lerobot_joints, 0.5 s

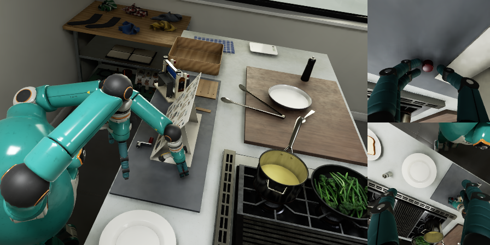R joints 3 143 42 93 -31 107 127, 277 -265 405, 0 0 -100, 0 100 0, 126, tips 0 -75 146, 12 74 147, -12 74 147. L joints 119 11 -125 54 -51 54 140, 591 -50 33, 27 -1 -96, 5 100 1, 32, tips 0 25 145, 12 -24 146, -12 -24 147. Torso joints 486. Base. Camera 150 -930 1078, 34 71 -62, 93 -35 10
{"right_j1.pos": 3.3, "right_j2.pos": 143.1, "right_j3.pos": 41.5, "right_j4.pos": 93.2, "right_j5.pos": -31.1, "right_j6.pos": 107.2, "right_j7.pos": 127.2, "right_grip.pos": 100, "right_thumb_x.pos": 0.0, "right_thumb_y.pos": -74.9, "right_thumb_z.pos": 145.6, "right_index_x.pos": 11.5, "right_index_y.pos": 73.6, "right_index_z.pos": 146.7, "right_middle_x.pos": -11.5, "right_middle_y.pos": 73.6, "right_middle_z.pos": 146.7, "left_j1.pos": 119.3, "left_j2.pos": 11.5, "left_j3.pos": -124.6, "left_j4.pos": 54.3, "left_j5.pos": -51.0, "left_j6.pos": 53.5, "left_j7.pos": 140.4, "left_grip.pos": 25, "left_thumb_x.pos": 0.0, "left_thumb_y.pos": 25.1, "left_thumb_z.pos": 145.4, "left_index_x.pos": 11.5, "left_index_y.pos": -23.5, "left_index_z.pos": 146.5, "left_middle_x.pos": -11.5, "left_middle_y.pos": -23.9, "left_middle_z.pos": 146.5, "t1.pos": 486.0, "forward.pos": 0.0, "left.pos": 0.0, "turn_left.pos": 0.0}

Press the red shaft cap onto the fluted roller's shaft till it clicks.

{"right_j1.pos": 3.3, "right_j2.pos": 143.2, "right_j3.pos": 41.5, "right_j4.pos": 93.2, "right_j5.pos": -31.1, "right_j6.pos": 107.2, "right_j7.pos": 127.2, "right_grip.pos": 100, "right_thumb_x.pos": 0.0, "right_thumb_y.pos": -74.9, "right_thumb_z.pos": 145.6, "right_index_x.pos": 11.5, "right_index_y.pos": 73.6, "right_index_z.pos": 146.8, "right_middle_x.pos": -11.5, "right_middle_y.pos": 73.6, "right_middle_z.pos": 146.8, "left_j1.pos": 119.3, "left_j2.pos": 11.5, "left_j3.pos": -124.6, "left_j4.pos": 54.3, "left_j5.pos": -51.0, "left_j6.pos": 53.5, "left_j7.pos": 140.4, "left_grip.pos": 14, "left_thumb_x.pos": 0.0, "left_thumb_y.pos": 16.7, "left_thumb_z.pos": 145.4, "left_index_x.pos": 11.5, "left_index_y.pos": -16.3, "left_index_z.pos": 146.6, "left_middle_x.pos": -11.5, "left_middle_y.pos": -15.8, "left_middle_z.pos": 146.6, "t1.pos": 486.0, "forward.pos": 0.0, "left.pos": 0.1, "turn_left.pos": 0.0}
